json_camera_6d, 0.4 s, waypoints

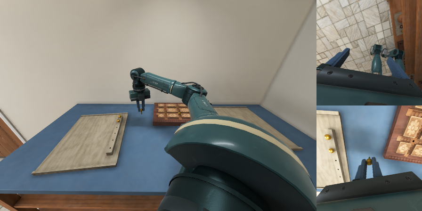R -104 21 670, 0 87 50, 93 -19 33, 16. L -379 371 7, -1 87 50, 54 -41 73, 110. Base. Head -57 30. Camera 473, 0 -87 -50
{"right": {"position": [-0.104, 0.021, 0.670], "rotation": [-0.376, -0.461, 0.804, 0.927, -0.189, 0.326], "gripper": 0.016}, "left": {"position": [-0.379, 0.371, 0.007], "rotation": [-0.841, -0.277, 0.465, 0.541, -0.414, 0.732], "gripper": 0.110}, "base": [0.000, 0.000, 0.000], "head": [-0.999, 0.522]}

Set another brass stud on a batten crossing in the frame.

{"right": {"position": [0.036, 0.000, 0.730], "rotation": [-0.377, -0.460, 0.804, 0.926, -0.191, 0.325], "gripper": 0.009}, "left": {"position": [-0.379, 0.371, 0.006], "rotation": [-0.841, -0.277, 0.465, 0.541, -0.413, 0.732], "gripper": 0.110}, "base": [0.000, 0.000, 0.000], "head": [-0.996, 0.520]}
